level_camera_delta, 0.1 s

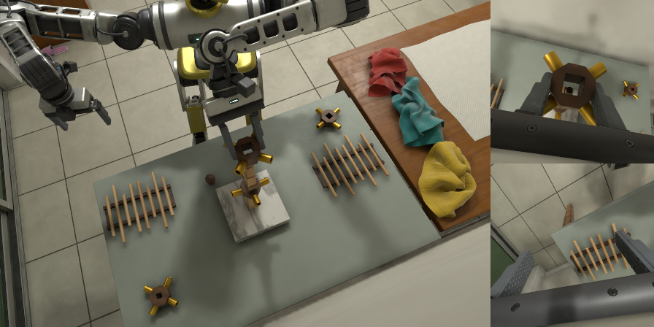R -475 754 477, 0 100 0, 99 0 12, 110. L -20 602 310, 26 71 -66, -93 0 -37, 51. Base. Camera 1005, -4 91 42, 100 4 0

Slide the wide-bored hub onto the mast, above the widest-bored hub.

R500500500 L501528499500500500490
